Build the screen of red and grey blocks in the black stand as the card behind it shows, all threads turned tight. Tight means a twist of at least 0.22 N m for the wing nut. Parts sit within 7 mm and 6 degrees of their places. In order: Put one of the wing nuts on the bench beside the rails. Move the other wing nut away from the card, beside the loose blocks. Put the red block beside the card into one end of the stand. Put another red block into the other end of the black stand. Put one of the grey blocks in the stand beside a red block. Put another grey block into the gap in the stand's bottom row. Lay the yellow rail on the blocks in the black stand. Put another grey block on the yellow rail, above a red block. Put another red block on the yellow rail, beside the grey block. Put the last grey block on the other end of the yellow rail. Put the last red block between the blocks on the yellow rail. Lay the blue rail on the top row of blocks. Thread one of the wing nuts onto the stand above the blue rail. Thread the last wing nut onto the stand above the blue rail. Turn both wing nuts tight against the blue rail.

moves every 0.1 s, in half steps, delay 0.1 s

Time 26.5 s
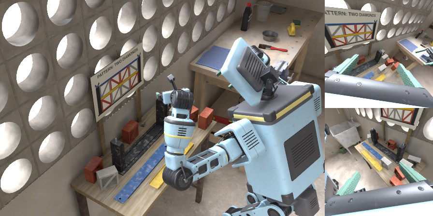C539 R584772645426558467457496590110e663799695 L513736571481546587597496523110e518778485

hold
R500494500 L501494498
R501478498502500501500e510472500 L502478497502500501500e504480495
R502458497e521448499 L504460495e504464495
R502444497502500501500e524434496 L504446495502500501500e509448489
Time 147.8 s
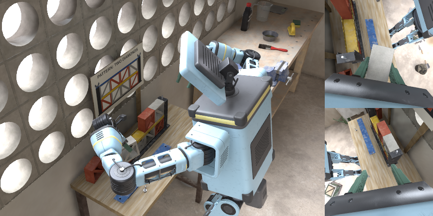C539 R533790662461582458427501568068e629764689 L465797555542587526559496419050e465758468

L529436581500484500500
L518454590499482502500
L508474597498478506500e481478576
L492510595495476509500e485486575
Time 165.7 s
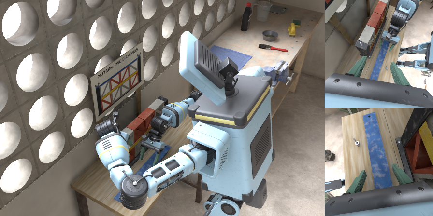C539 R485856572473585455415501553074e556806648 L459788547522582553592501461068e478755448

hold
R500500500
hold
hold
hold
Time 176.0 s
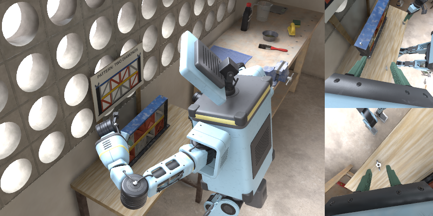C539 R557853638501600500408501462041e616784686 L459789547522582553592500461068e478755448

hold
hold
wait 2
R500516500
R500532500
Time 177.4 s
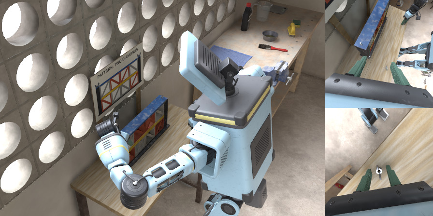C539 R558866639501600500407501462041e615789684 L459789547522582553592500461068e478755448

hold
R500500500500500500460
hold
hold
hold
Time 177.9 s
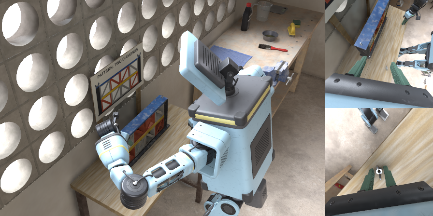C539 R558866639501600500407501462017e615789684 L459789547522582553592500461068e478755448

hold
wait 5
R496474502
R489444504499498502500e499470512
R469426517498494503500
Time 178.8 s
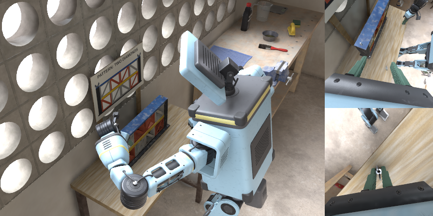C539 R557862639501600500407501462016e615786685 L459789547522582553592500461068e478755448

R449420526496490505500
R439418526498486503500
R436414524498482503500
R437412522499482502500
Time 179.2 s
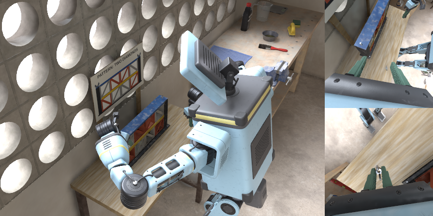C539 R548847643498600498410497456016e612781687 L459789547522582553592500461068e478755448

R438412520499480502500
R438414520499478502500
R436414521500478500500
R436416521503478500500
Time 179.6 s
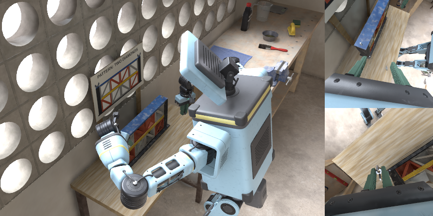C539 R534828648497600496418495443016e602774689 L459789547522582553592500461068e478755448

R433418524503476500500
R431422527501474498500e439460493
R429430533501472498500
R426450543504472498500
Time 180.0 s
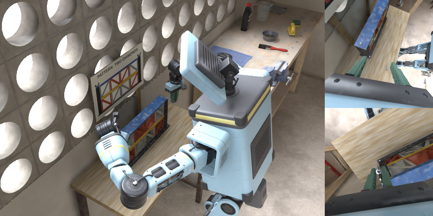C539 R517808654499600497432497427016e585765687 L459789547522582553592500461068e478755448

R429474549507472498500
R452506536506480499500
R478528518504490501500
R495528506
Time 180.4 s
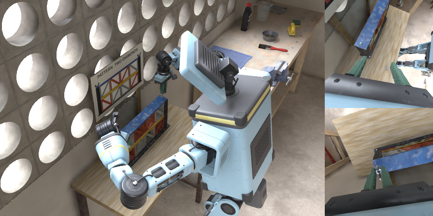C539 R505805662501600500445500416016e577763684 L459789547522582553592500461068e478755448

R500514503
hold
hold
hold
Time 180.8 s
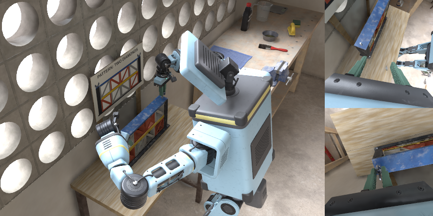C539 R505807663500600500446501416016e578764684 L459789547522582553592501461068e478755448

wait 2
R500504500500502500500
R497508500500504500500
R497510500
R500510500500502500500
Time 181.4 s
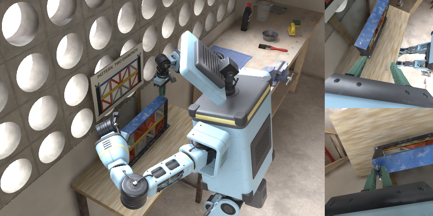C539 R505809663501600500444501417016e577765684 L459789547522582553592500461068e478755448

hold
hold
hold
hold
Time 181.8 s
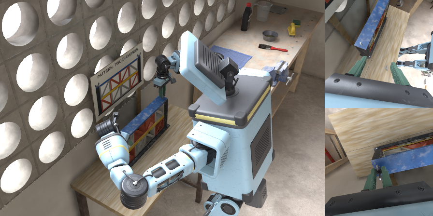C539 R505809663501600500444501417016e578765684 L459789547522582553592500461068e478755448

R500506500
R500512500
R500514500
R500512500
R500508500
